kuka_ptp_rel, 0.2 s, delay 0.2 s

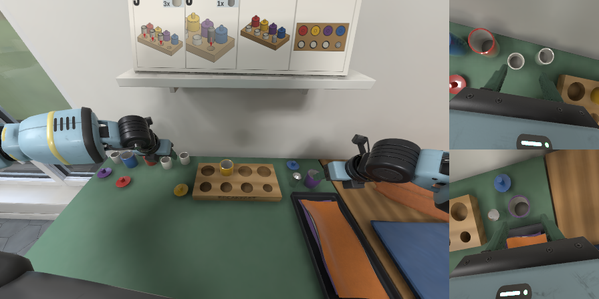R joints 126 60 -110 114 66 -60 56, 550 -290 100, 46 5 -89, 11 -99 0, 66. L joints 123 56 -108 108 -116 64 -112, 576 303 92, 46 5 -88, 11 -99 0, 67. Torso joints 415. Base. Head 8 42. Camera 192 12 509, 74 10 -67, 14 -99 0

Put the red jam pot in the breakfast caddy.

R: PTP_REL {A1 0.18, A2 0.08, A3 0.09, A4 0.08, A5 0.11, A6 -0.12, A7 -0.07}
L: PTP_REL {A1 1.35, A2 1.94, A3 -2.29, A4 -3.33, A5 2.24, A6 -3.21, A7 -5.16}
SET_torso({t1 -0.9})
